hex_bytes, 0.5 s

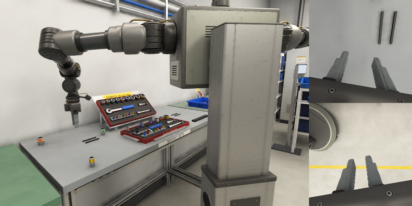R 610 193 1155, 0 100 0, 49 0 87, 21. L -429 286 956, 0 100 0, 56 -1 -83, 47. Base. Camera 1255, 0 18 98, 100 2 0

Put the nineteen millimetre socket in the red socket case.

800800800800800800CFD25A6B080A8037F68D0938800800800
